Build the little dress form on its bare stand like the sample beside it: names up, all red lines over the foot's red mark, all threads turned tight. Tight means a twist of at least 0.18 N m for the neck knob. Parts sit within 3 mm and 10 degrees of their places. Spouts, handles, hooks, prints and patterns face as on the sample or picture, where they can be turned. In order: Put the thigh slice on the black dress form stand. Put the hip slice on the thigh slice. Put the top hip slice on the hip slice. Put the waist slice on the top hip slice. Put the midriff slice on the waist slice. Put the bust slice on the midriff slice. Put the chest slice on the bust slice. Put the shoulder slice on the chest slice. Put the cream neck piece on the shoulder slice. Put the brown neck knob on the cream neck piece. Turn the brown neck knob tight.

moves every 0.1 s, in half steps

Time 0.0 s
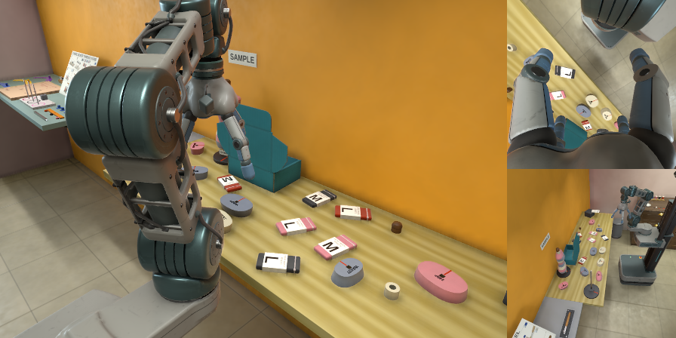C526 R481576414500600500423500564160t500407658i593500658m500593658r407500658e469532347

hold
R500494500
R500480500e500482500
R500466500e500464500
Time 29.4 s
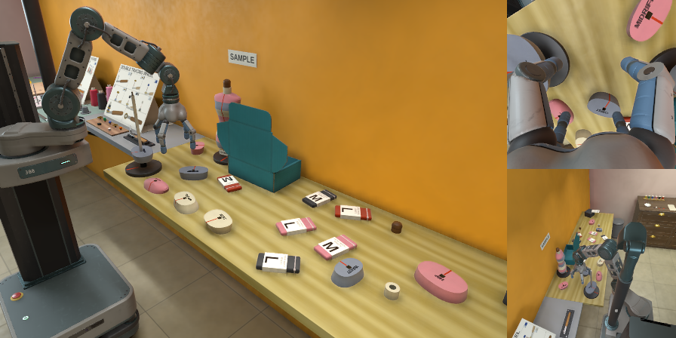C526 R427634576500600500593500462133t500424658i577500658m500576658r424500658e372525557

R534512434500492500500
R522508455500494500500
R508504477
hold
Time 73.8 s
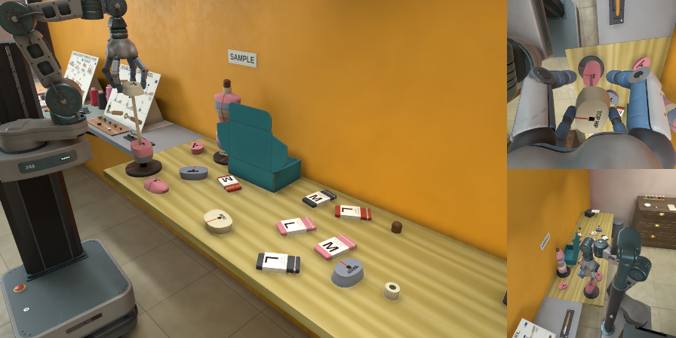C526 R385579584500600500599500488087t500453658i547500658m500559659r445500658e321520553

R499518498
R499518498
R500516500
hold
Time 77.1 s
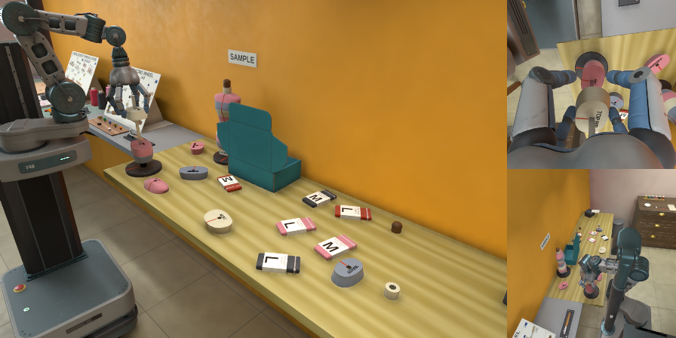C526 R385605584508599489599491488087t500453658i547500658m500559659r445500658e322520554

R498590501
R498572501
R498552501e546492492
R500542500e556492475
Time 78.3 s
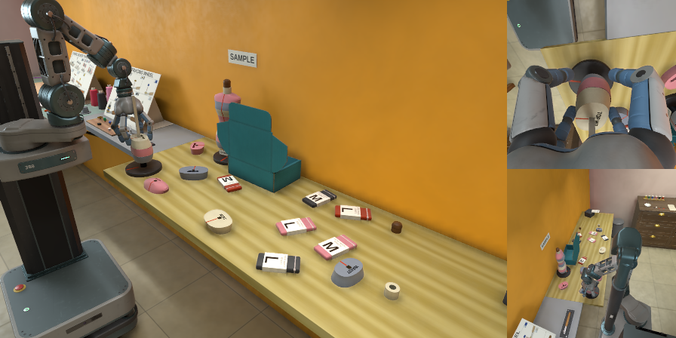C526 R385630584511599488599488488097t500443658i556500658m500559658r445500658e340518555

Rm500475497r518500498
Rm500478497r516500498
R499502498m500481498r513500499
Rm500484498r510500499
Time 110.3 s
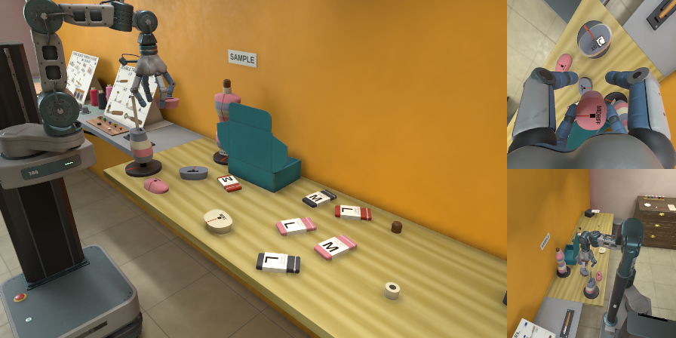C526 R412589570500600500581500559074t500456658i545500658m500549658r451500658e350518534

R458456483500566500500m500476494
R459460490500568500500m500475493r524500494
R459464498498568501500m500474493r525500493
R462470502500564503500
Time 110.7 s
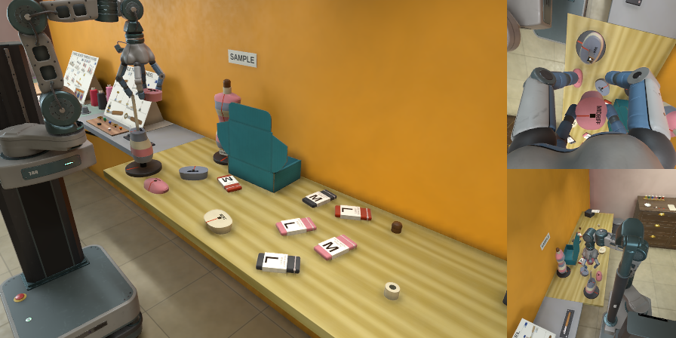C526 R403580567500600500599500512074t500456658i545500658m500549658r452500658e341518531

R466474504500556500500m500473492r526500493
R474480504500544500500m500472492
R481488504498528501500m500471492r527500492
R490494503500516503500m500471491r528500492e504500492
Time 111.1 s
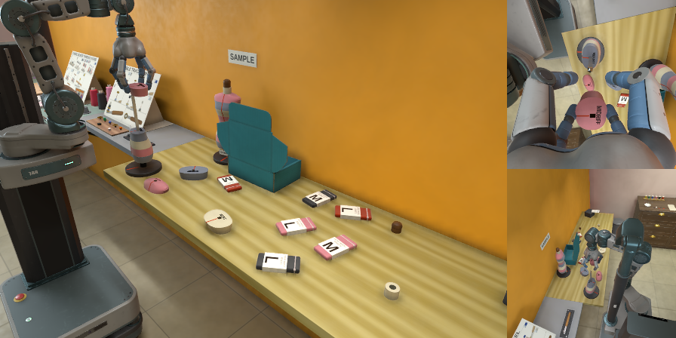C526 R397576568500600500598500479074t500456658i545500658m500549658r452500658e336519531

R496496501500508500500m500470491e507500490
Rm500469491r529500492e505500494
R498500501500500500500m500469490r530500491
Rm500468490
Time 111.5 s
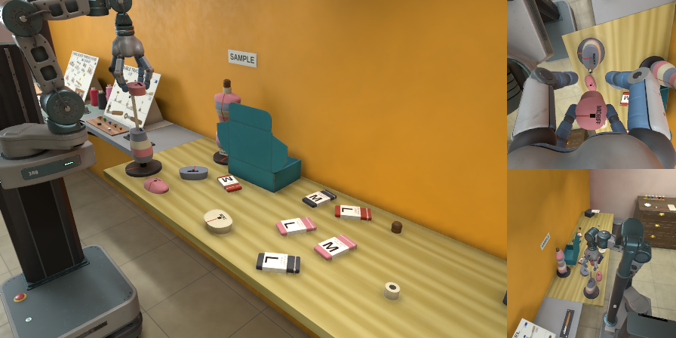C526 R396575568500600500597500475074t500456658i545500658m500548658r452500658e337519529

Rm500467490r531500491
Rr532500490
Rm500466489
Rr533500490
R494500509m500465488r534500489
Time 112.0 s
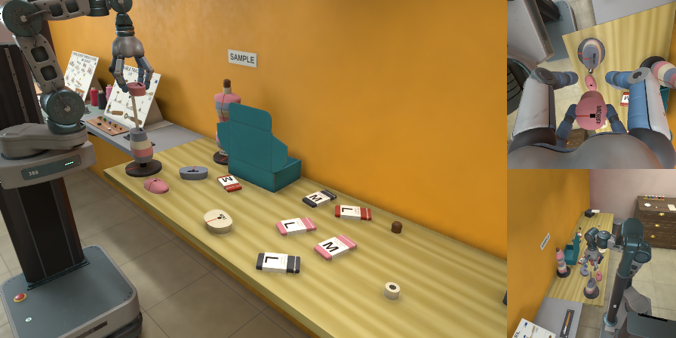C526 R396575568500600500597500475073t500456658i545500658m500548658r452500658e337519529

R484500526m500464488
R475500540r535500489e505500497
R472500547m500463487r536500488e515498487
R471500543e514498492
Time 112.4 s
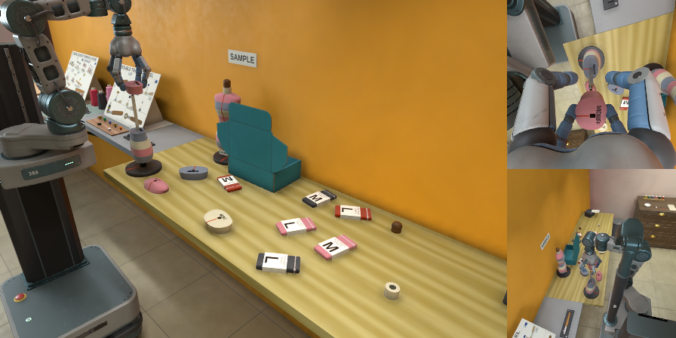C526 R391576577500600500597500475073t500456658i545500658m500548658r452500658e339519528

R472498540m500462487r537500488e503500508
R477498536m500461486r537500487e493502515
R485502523r538500487e490502514
R491506509m500461486e491502511
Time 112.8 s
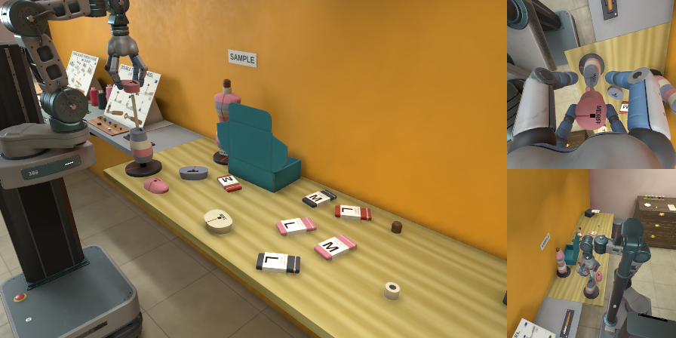C526 R387577583500600500597500475073t500456658i545500658m500548658r452500658e339519530

R497510502m500460485r539500486e492502506
R500514503r540500486
R500518500m500459485
R499518498m500458484r541500485
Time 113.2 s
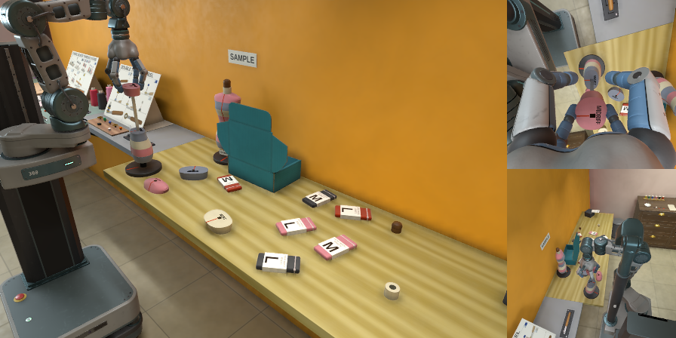C526 R387580584500600500597500475073t500456658i545500658m500548658r452500658e338519531

R500518497
R502514499r542500484
Rm500457483r543500484
hold
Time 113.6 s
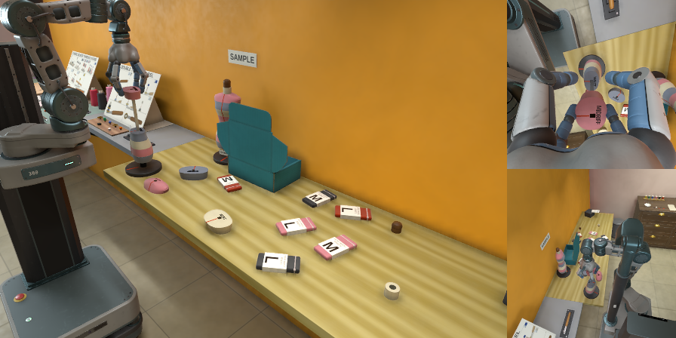C526 R387582584500600500597500475073t500456658i545500658m500548658r452500658e338519531

Rm500456483r544500483
Rm500456482
R500504500
R498514501r544500482
R498526501497500500500
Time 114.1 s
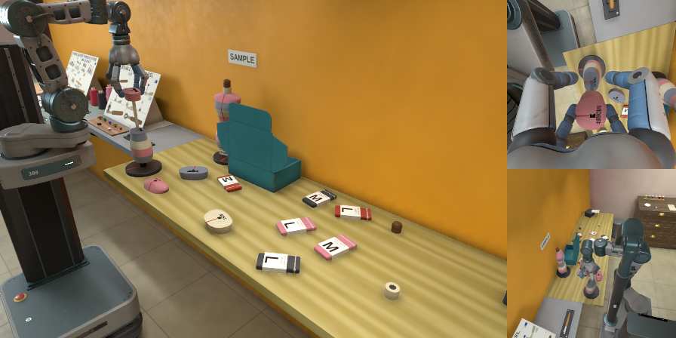C526 R387584584500600500597500475073t500456658i545500658m500548658r452500658e338519531

R498538501492500496500
R498548504489500491500
R498558504486500490500
R498568501483498490500
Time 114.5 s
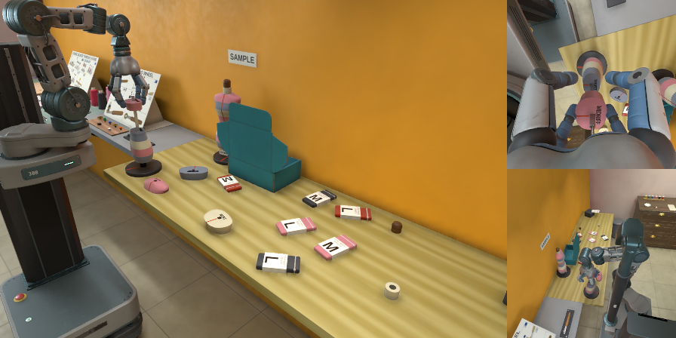C526 R387596584505599491597493475073t500456658i545500658m500548658r452500658e341519533

R498580504480498490500
R498574504486500490500
R500556503494500495500
R498540501
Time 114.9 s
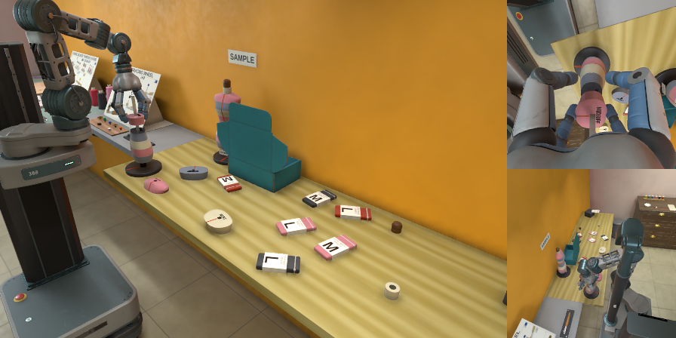C526 R387610584510598482596485476073t500456658i545500658m500548658r452500658e344518540

R498532501
R500526503
R498522501
R498516501
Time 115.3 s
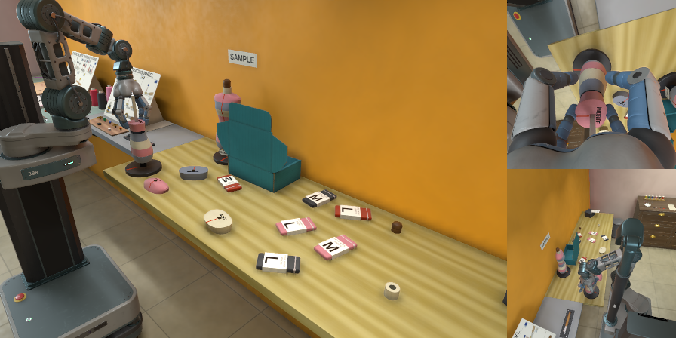C526 R387615584510598482596485476073t500456658i545500658m500548658r452500658e345518543

R500510503
R498506501t500487500i512500500m500467488r533500488
Rt500479500i520500500m500477493r523500493
R500502500t500481500i519500500m500480494r520500494
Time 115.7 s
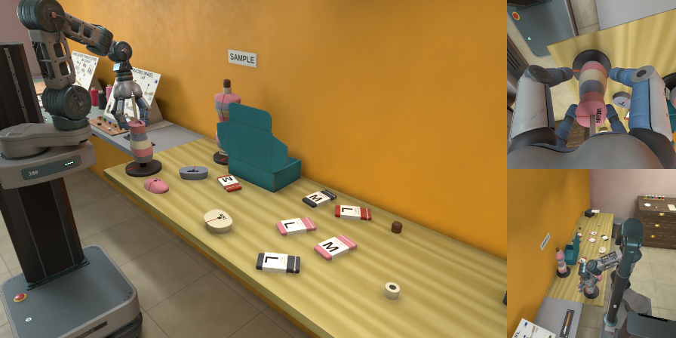C526 R386616584511598482596485476088t500441658i557500658m500549658r452500658e345518543

Rm500483495r517500495
Rm500486496r514500496
Rm500489497r511500497
Rm500492498r508500498
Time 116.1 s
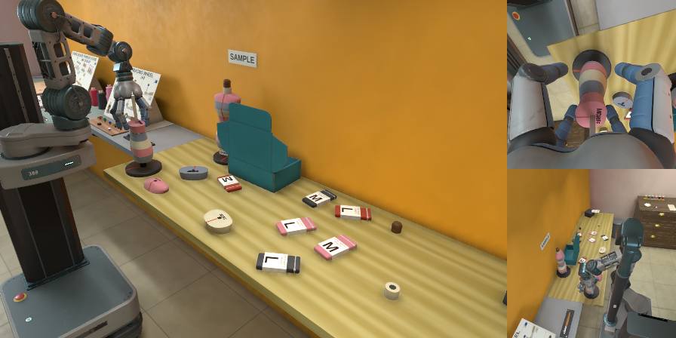C526 R386616584511598482596485476095t500435658i565500658m500549657r451500657e345518543

Rm500495499r506500499
Rm500498500r503500500
Rm500501500r500500499
Rm500503500r497500500
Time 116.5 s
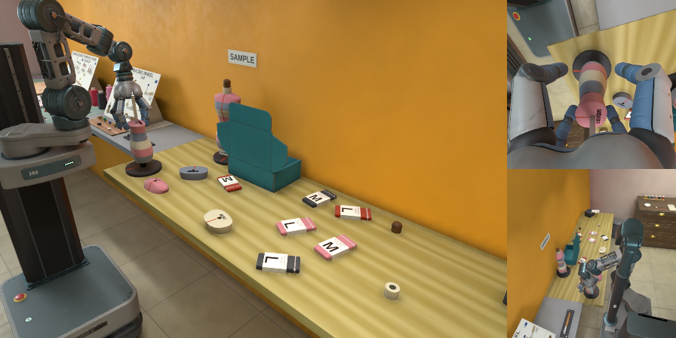C526 R386616584510598482596485476097t500435658i565500658m500551657r449500657e345518543

Rm500506500r494500500
Rm500508501r492500501
Rm500510501r491500501
Rm500510501r491500501
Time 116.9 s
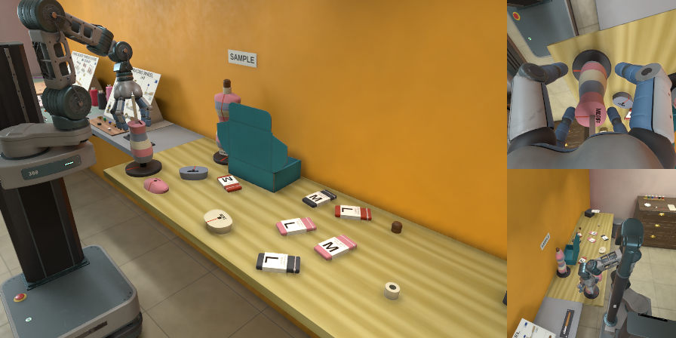C526 R387616584510598482596486476106t500435658i565500658m500559658r441500658e345518543

Rm500507500r493500500
Rr495500500
hold
Rm500501500
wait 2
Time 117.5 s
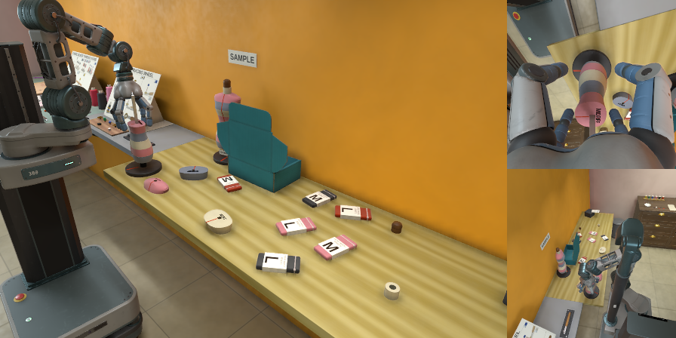C526 R387616584510598482596486476111t500435658i565500658m500565658r435500658e345518543

R496488505501500502500t500492500i508500500m500508500r492500500
R494472512504500502500
R490458517509500506500
R490452514513500508500
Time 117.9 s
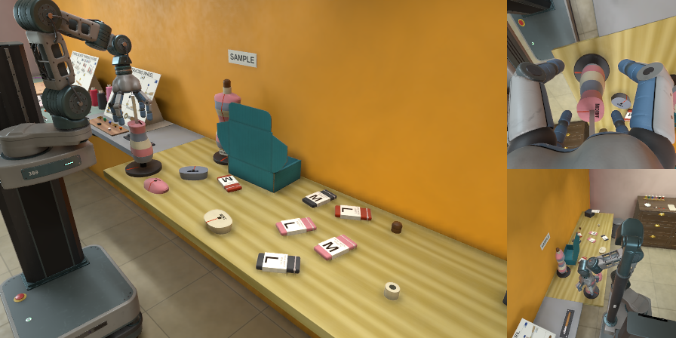C526 R385610587508599487596490476126t500427658i572500658m500572658r428500658e344518541

R502454499517498510500
R514460478517496510500
R534464448513494508500
R551470424510492507500
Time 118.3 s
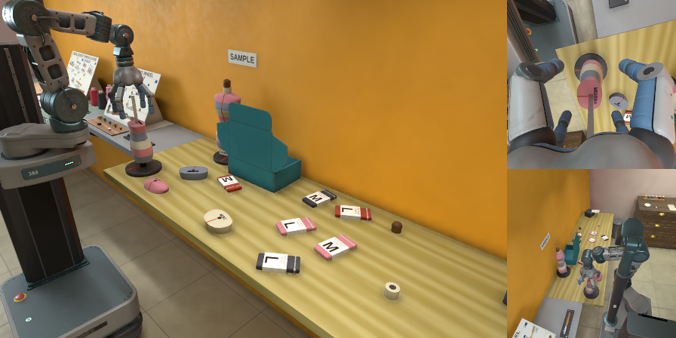C526 R390601580502600498598498479126t500427658i573500658m500572658r428500658e340519532

R563482406506492505500
R571494397
R576508396500498500500
R577518398
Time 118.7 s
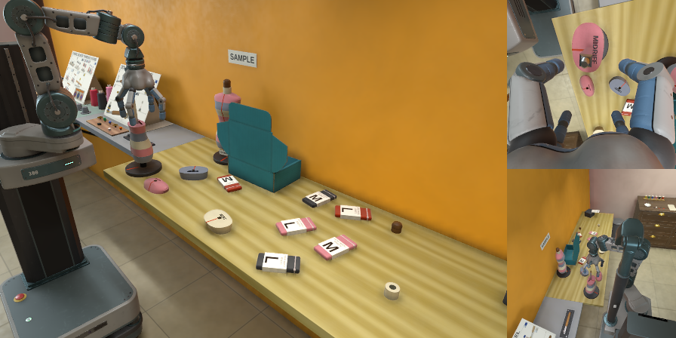C526 R405601558499600501598501482126t500427658i573500658m500573658r428500658e342518528

R578528400
R579534404
R580538406
R581542407498502497500
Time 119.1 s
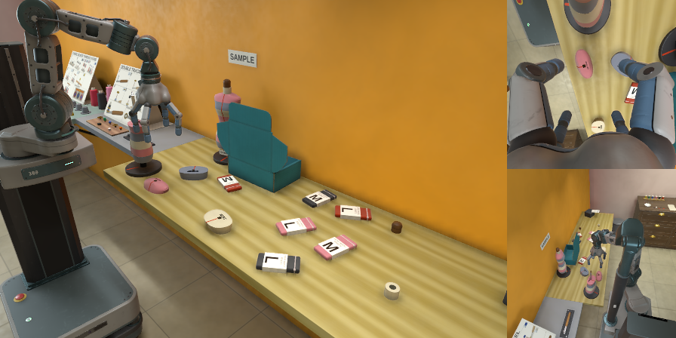C526 R420607540499600501598501482126t500427658i573500658m500573658r428500658e354518526

R581546410498504497500
R582550412
R582552412499504498500
R582552412499504498500
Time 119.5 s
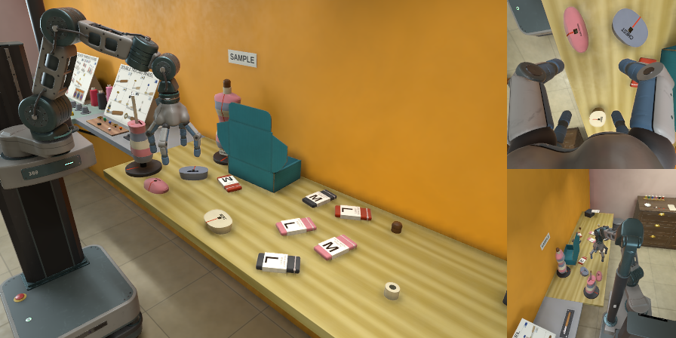C526 R440618518499600501598501480126t500427658i573500658m500573658r428500658e372524521

R581554415499504498500
R581556417
R581558417498504497500
R578560420498504497500
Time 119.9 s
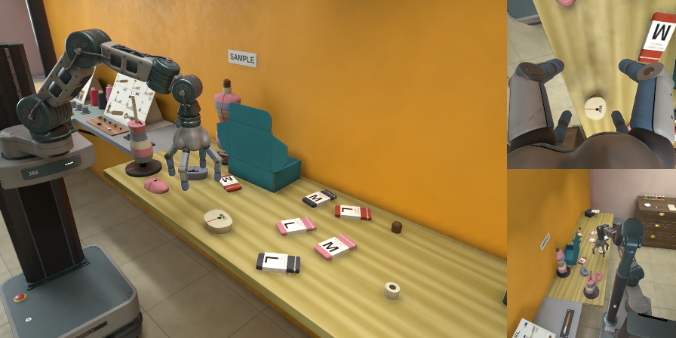C526 R455629502499600501597501478126t500427658i573500658m500573658r428500658e390538512

R566564431499504498500
R555564446
R537554469
R519538489
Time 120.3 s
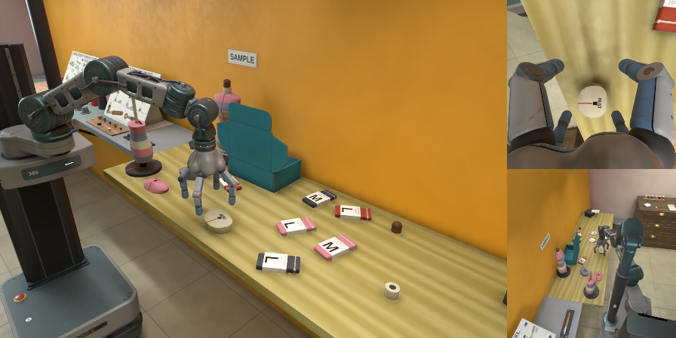C526 R467642489499600501597501476126t500427658i573500658m500573658r428500658e401555506

R508522501
R504510502
hold
hold
hold
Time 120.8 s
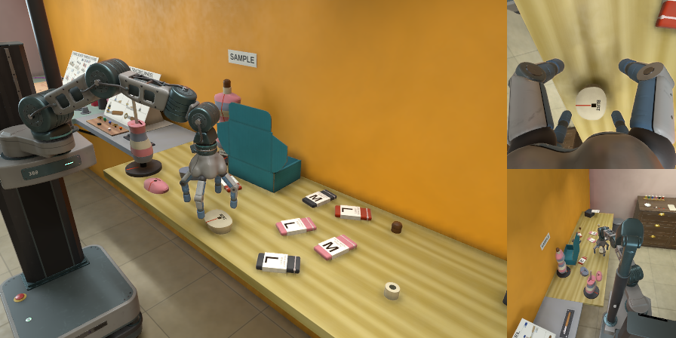C526 R468645489500600500597500476126t500427658i573500658m500573658r428500658e402557506

R503508500
R506518501499502498500
R504528499
R503534500
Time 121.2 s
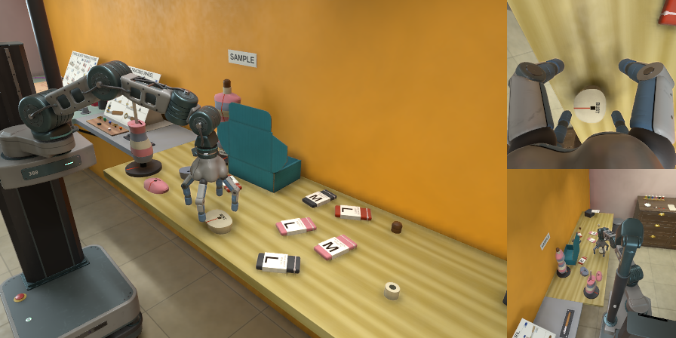C526 R469648489500600500597500475126t500427658i573500658m500573658r428500658e403559506

R500534500
R500528500t500505500i495500500m500495500r505500500
R500518500t500511500i489500500m500489500r511500500
R500510500t500511500i489500500m500489500
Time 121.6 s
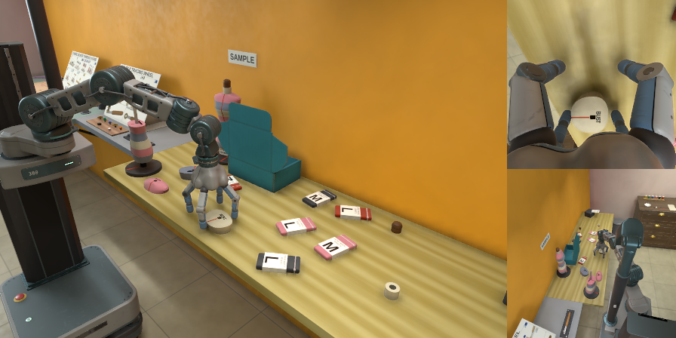C526 R469654489500600500597500475118t500432658i569500658m500569658r431500658e404562506

Rt500511500i489500500m500489500r511500500
Rt500503500i496500500m500495500r505500500
Rt500512499i481500498m500481498r519500498
Rt500521496i467500493m500466493r534500493
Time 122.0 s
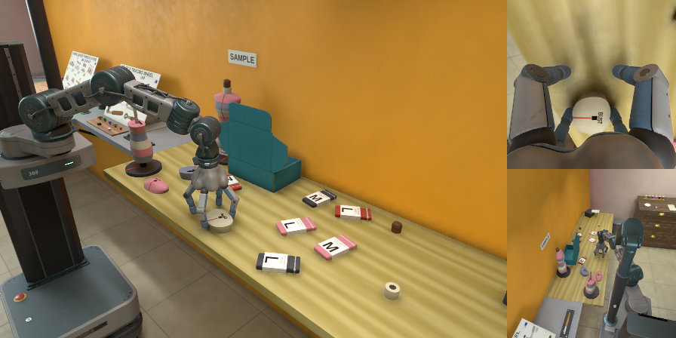C526 R469655489500600500597500475099t500442658i558500658m500560658r440500658e404562506

Rt500528494i457500488m500455488r545500488
Rt500494501i509500501m500501500r499500500
Rr497500500
R499498498m500502500
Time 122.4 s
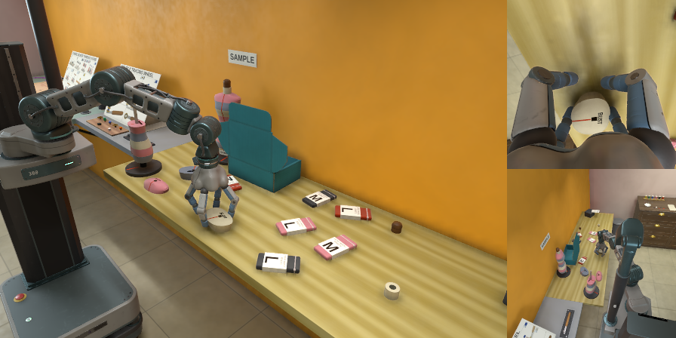C526 R469655489500600500597500475088t500450657i543500656m500558658r443500657e404562506

hold
Rm500498500r501500501
Rr502500501
Rm500497500
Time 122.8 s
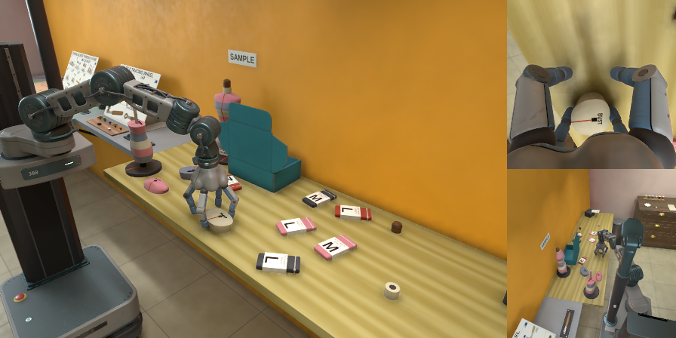C526 R469655489500600500597500475096t500444658i556500657m500559657r441500658e404562506

Rr503500500
R500492500m500497500r504500500
R500478500m500497500
R498460501m500496500
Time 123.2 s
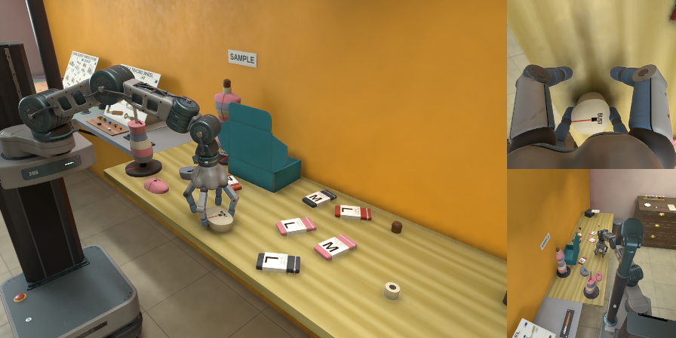C526 R469653489500600500597500475095t500444658i556500657m500558658r441500658e403561506

R497446502r504500499
R488436514r505500499
R469434532m500495500
R451430552
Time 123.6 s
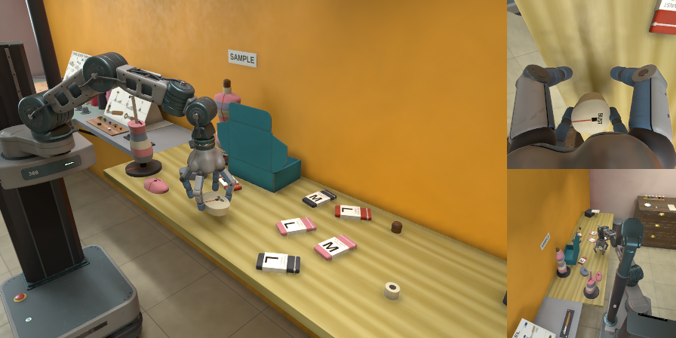C526 R466640492501600500597499475096t500444658i556500657m500558658r442500657e399550508

R437428570r505500500
R427428580m500494500
R423430585
R421430586r506500500
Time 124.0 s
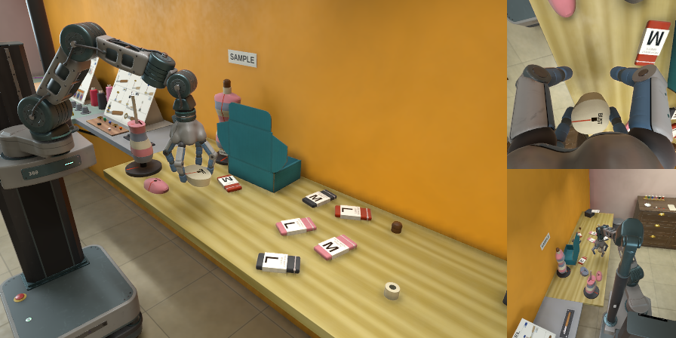C526 R451624508502600499597498475095t500444658i556500657m500558658r442500658e383532516

R421430586m500494499
R421430586
R423432585m500493499r507500499
R424432586
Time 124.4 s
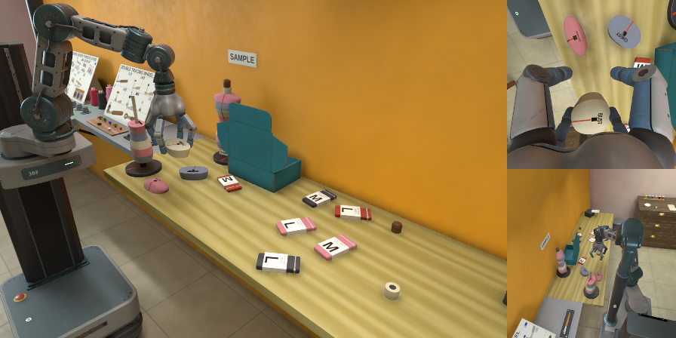C526 R434609526502600499597498475095t500444658i556500657m500557657r442500658e364521524

R422432588
R422432588501502504500
R424432586r507500500
R425432588501502502500r508500500
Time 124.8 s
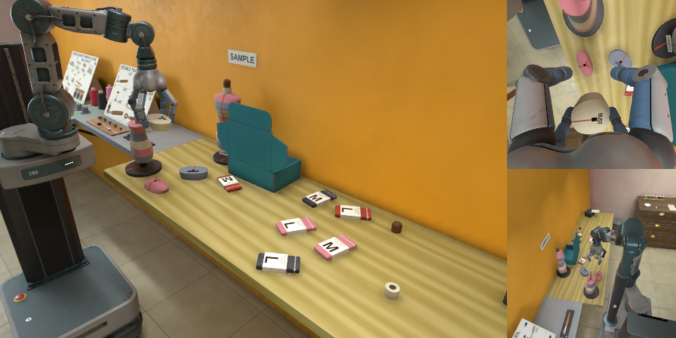C526 R417595544501600499597499474095t500444658i556500657m500557657r442500657e347518527

R426432590
R429436586m500493500
R438442579500502503500r508500499
R451454562m500492500
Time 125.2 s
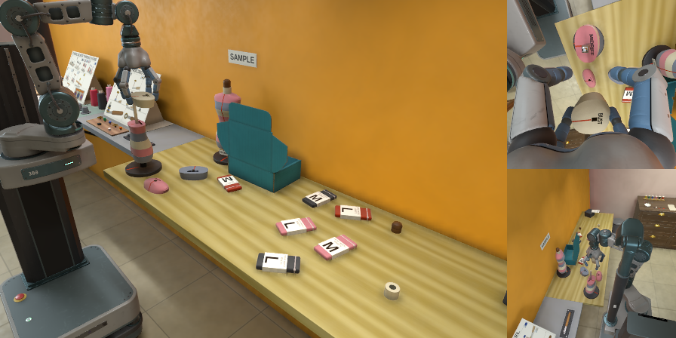C526 R402581562501600499596499473095t500444658i556500657m500558658r443500658e337519528

R467468543m500492499r508500499
R480480524501500502500
R489488513m500491499
R496492505e505498497
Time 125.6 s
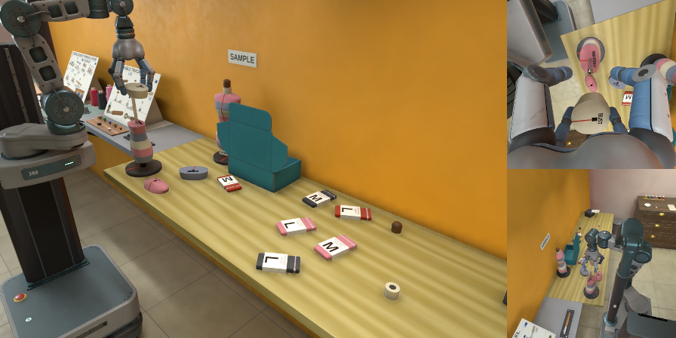C526 R397577568500600500596500472095t500444658i556500657m500557657r443500657e336519529

R500496503r508500499
hold
Rm500491499
hold
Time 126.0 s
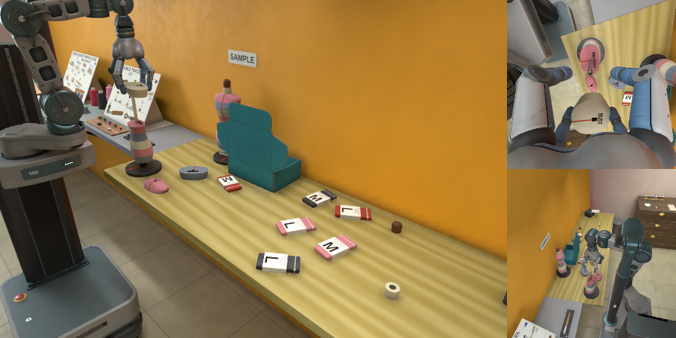C526 R397576569500600500596500472095t500444658i556500657m500557657r443500657e337519528

Rm500490499r509500500
hold
hold
R492500516500500497500e518498484
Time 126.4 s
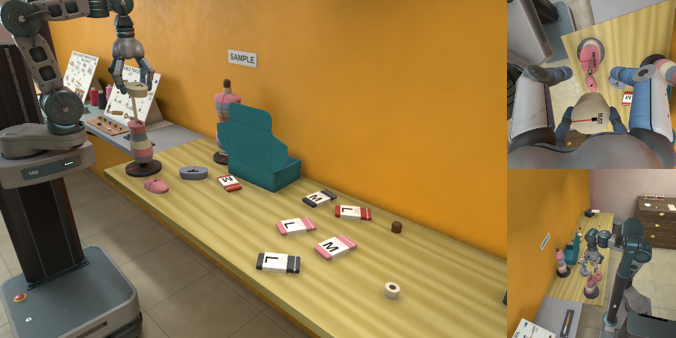C526 R396576569500600500596500472094t500444658i556500657m500557657r443500658e337519528

R482500530498500494500e530496481
R472500537499500491500e530496493
R465502544497500490500r510500499e525498507
R465504547497500490500
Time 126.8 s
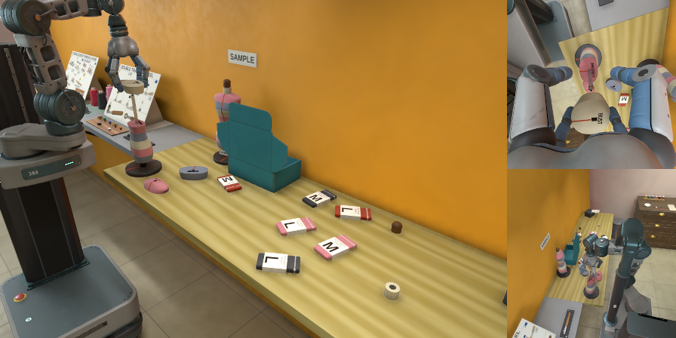C526 R390576578507600499596493473094t500444658i556500657m500557657r443500658e343518526

R470506544499500491500m500490499
R476508535498502494500
R483508524499502496500
R490510514
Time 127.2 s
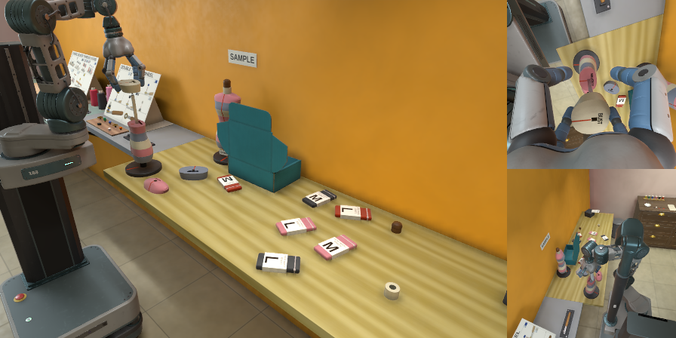C526 R386578585512599498595488472094t500444658i556500657m500557657r443500658e345518529

R498512504m500489500
R500516500
R500518500500500500500
R499518498m500489499
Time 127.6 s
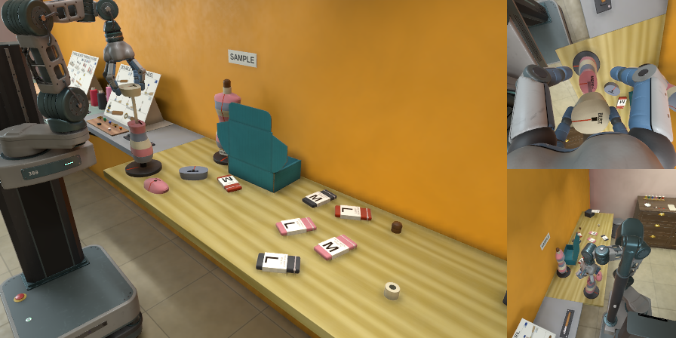C526 R386582585512599498595488472094t500444658i556500657m500557658r443500658e344519527

R499518498
R499514498r511500498
hold
Rm500489498
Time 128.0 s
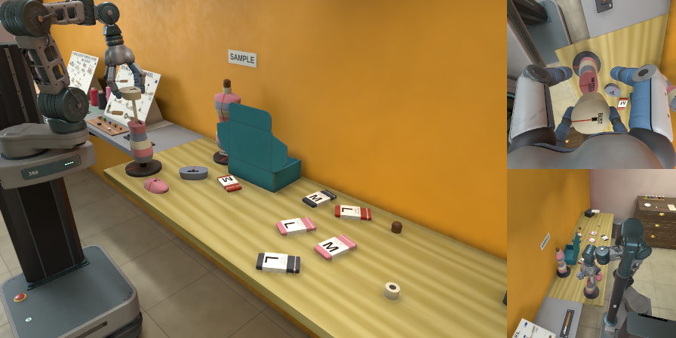C526 R385584585512599498595488472094t500444658i556500657m500557658r443500657e343519526

hold
hold
R502508499
R500520500r511500499
